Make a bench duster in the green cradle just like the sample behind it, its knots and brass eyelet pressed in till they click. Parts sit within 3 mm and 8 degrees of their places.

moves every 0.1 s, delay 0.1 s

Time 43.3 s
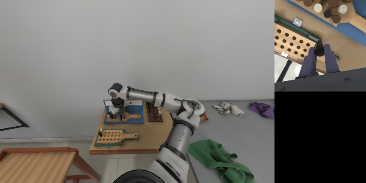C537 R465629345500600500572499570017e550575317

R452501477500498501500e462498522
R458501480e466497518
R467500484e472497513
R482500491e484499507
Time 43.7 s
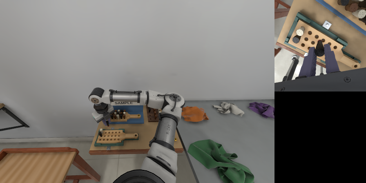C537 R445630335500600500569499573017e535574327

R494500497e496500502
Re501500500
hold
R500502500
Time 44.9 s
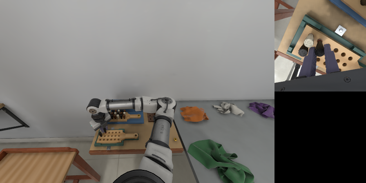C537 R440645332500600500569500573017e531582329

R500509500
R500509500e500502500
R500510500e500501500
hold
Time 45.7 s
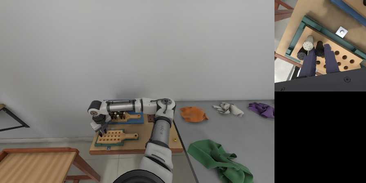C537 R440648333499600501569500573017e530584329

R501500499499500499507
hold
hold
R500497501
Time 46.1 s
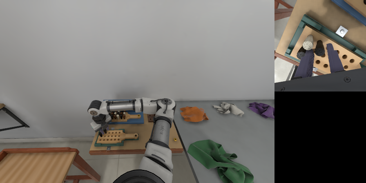C537 R440648332500600500569500573025e531584329

R500486501
R500475500
R501472500
R505476502500500500504
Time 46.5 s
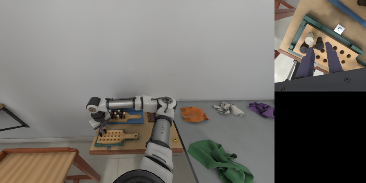C537 R441640333500600500569500573024e531581329

R520486508
R537494514
R546499518500502500500e540495478
R549501519500504500500e540494475
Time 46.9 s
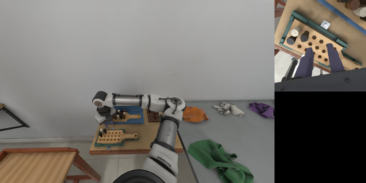C537 R451635337500600500569500572028e538579325

R550502520500505500500
R550503520500505500500
R550504520500505499500
R550503520500505499500e527499474
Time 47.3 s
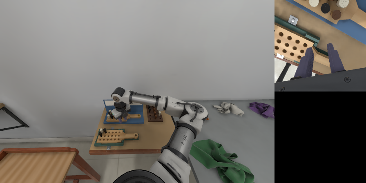C537 R473635346499600500574500567028e555578314

R550503519500505500500e523498475
R550503519500505500500e522501475
R549503519500505500500e517502478
R549503519500506499500e515502481
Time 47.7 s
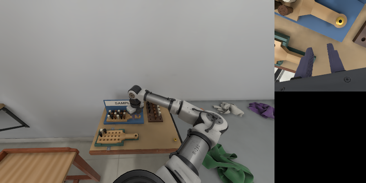C537 R492637353499600500578500562028e566579302

R549503520500506499500e513501482
R549503520500505500500e512500483
R550503519500504500500e509500486
R549503519500504500500e507500489
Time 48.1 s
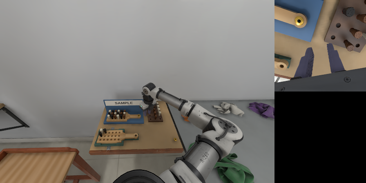C537 R516638363499600500584501555028e572579294

R549504519
R548505519
R539510516
R528514512
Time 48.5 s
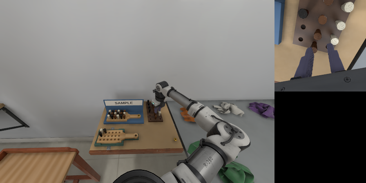C537 R536640371499600500585501553028e575580290

R515511506
hold
hold
hold
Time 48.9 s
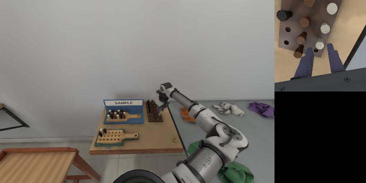C537 R542644374499600500585501553028e575583290

R500505500
R500511501e499501502
R500513501
R500511500
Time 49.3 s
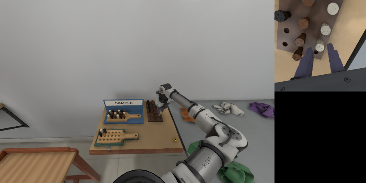C537 R542647374500600500585500553028e575583290

R500509499
R500505500
hold
hold
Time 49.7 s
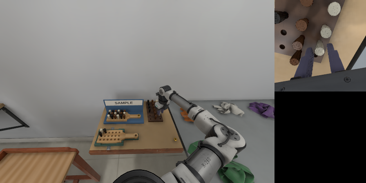C537 R542650374500600500585500553028e575585290

R500500500500500500472
hold
hold
hold
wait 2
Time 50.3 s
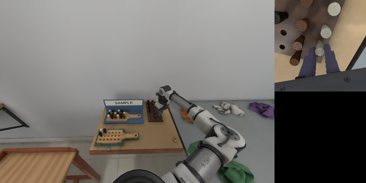C537 R542650374500600500585500553017e575585290

R500497500
R499483500
R499466500
R496456498
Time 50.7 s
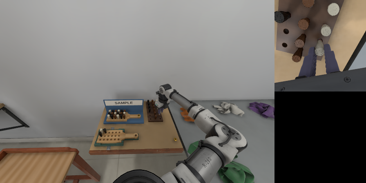C537 R542645374500600500585500553017e575583290

R490456495e500474499
R475469487500499500500
R459483480500498500500
R452494477500497500500
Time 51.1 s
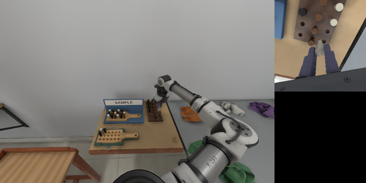C537 R534628370500600501585500553017e575573289

R450500476499496500500e497498506
R449501475499495500500e495498509
R448501475500495500500e492498513
R449502475500495501500e490500515
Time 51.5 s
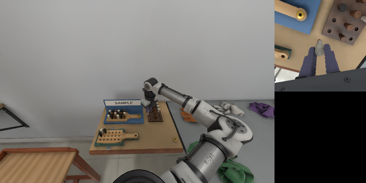C537 R512628359501600500581499559017e573573292

R449501476499495501500
R449501476499496501500
R449500476500496500500
R450501475500495500500e479496525
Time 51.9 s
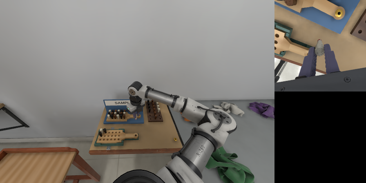C537 R490628348500600500577500564017e568573300

R450501475500495500500e475494527
R449501476500495501500e472497528
R449500476500495501500
R449500475500496501500
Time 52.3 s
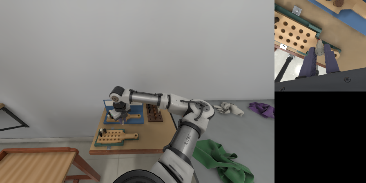C537 R468629337500600500572500569017e557572312

R449500475500496500500
R449501475e455497528
R450501476e454497525
R456500479500500501500e459496519
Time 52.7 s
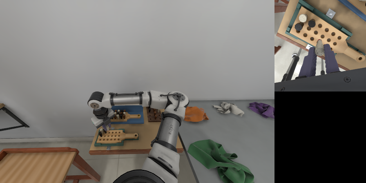C537 R447629326501600500569499573017e539571324

R466500483
R481500490
hold
R499500500
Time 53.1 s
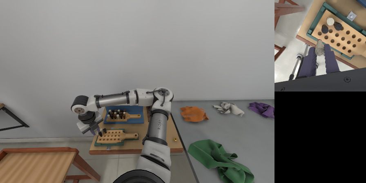C537 R435629320500600500569500573017e524570331

hold
R500503500
R501516500
R502529501
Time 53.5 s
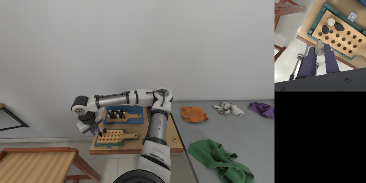C537 R435630320500600500569500573017e524570331

R502531501
R501526500
R500519500e499508502
R500515500e499503502
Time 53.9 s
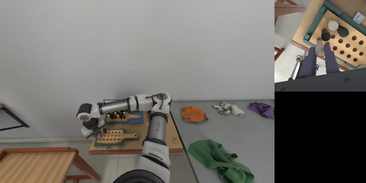C537 R435643320500600500569500572017e525577331

R500512500e499504501
R500511501
R500509500
R500512500
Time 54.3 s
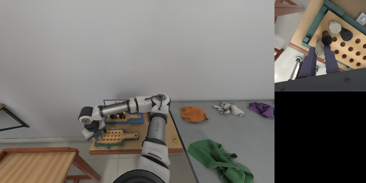C537 R435647320500600500569500573017e524579332

hold
hold
R501506500
R501502500499500499510
R501501500499500499507
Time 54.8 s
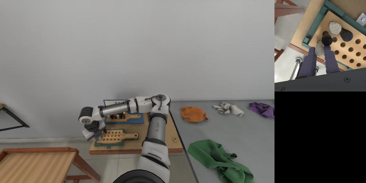C537 R435647321499600501569500573017e524580331

hold
R500500500500500500500
R500497500
R500487500
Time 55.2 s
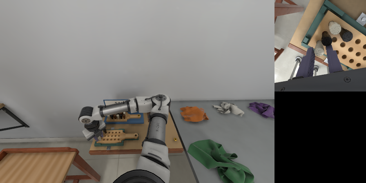C537 R435647320500600500569500573024e524580331

R500475500
R501472500e502484499
R505476502500500500504e506483497
R520485508
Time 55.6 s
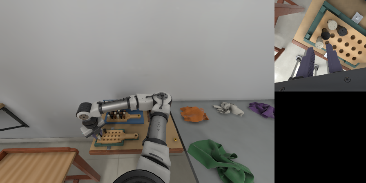C537 R435638320500600500569500573024e525575331

R535494515
R544499520500502500500
R547501521500504500500
R548502521500505499500e542500474
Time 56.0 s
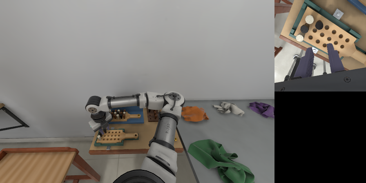C537 R448634326500600500570500572028e538573325

R548503521500505499500e538500473
R547504521500505500500e536499471
R547504521500505500500
R548503521500505499500
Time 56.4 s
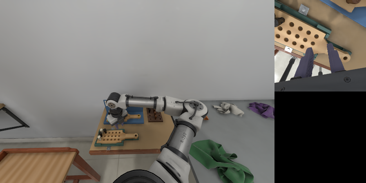C537 R468636335499600500575500566028e556574313

R548503521500505499500
R548503521500505500500e522500473
R547503521500505500500
R547503521500505500500
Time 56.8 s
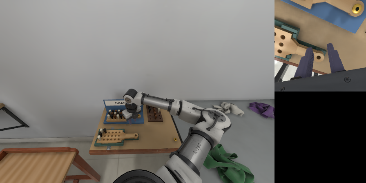C537 R489637345500600500580500561028e568575300

R547503521500505500500
R548503521500505499500e511499482
R548503521500505499500e508499486
R547503521e508501486
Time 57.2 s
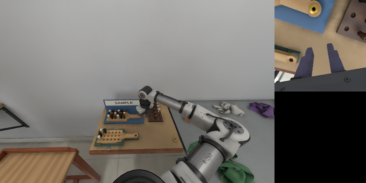C537 R509638354500600500584500555028e574576291

R545505520e506502489
R537511517
R527514512
R515510506
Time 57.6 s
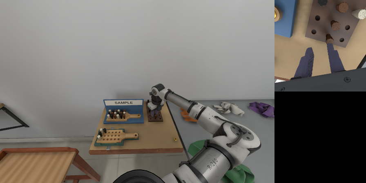C537 R528640363500600500585500553028e576577287

hold
R500500500
hold
R500501500
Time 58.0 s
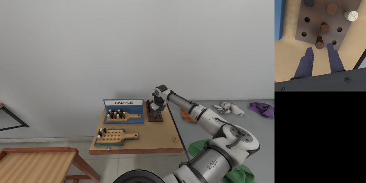C537 R532643364500600500585500553028e577578286

R500506500
R499511500
R499513500
R499512500
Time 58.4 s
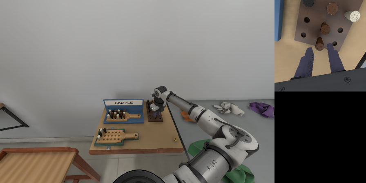C537 R532645364500600500585500553028e577580286

R500509500
hold
R500502500
R500501500500500500472
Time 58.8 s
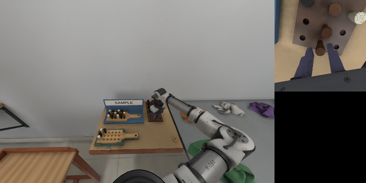C537 R532649364500600500585500552028e577582287

hold
hold
hold
hold
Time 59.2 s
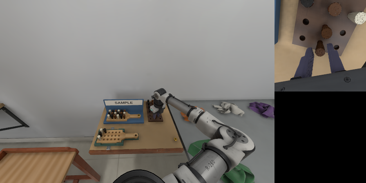C537 R532649364500600500585500552026e577582287

hold
R500497500
R500484500e501488499
R500469500
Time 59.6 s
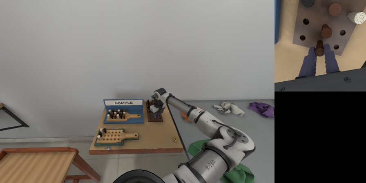C537 R532648364500600500585500553017e577582286

R498458499
R493457497
R478467491500499500500e498481502
R463480486500498500500e496486506
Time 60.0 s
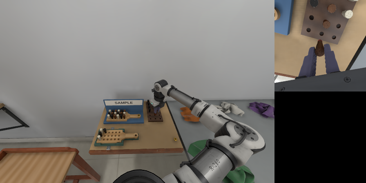C537 R531633364500600500585500552017e577574286

R455492482499496500500e493493512
R452499481499495501500e492498514
R451501481500495501500e490498516
R451501480500495500500
